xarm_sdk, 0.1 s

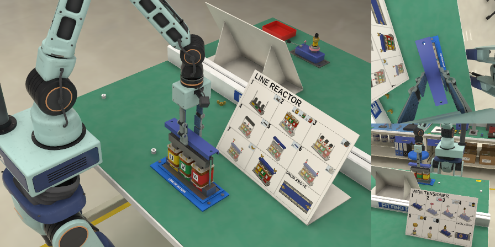R 356 -186 185, -1 0 -100, -100 1 1, 39. Base. Camera -452 -1120 1165, 51 61 -61, 77 -64 0
arm.set_servo_cartesian([355.7, -186.2, 185.2, 179.6, -0.2, -90.6])
arm.set_gripper_position(240)
base.move(0.0, 0.0, 0.0)

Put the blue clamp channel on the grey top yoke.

arm.set_servo_cartesian([355.0, -185.6, 181.2, 179.7, -0.3, -90.6])
arm.set_gripper_position(152)
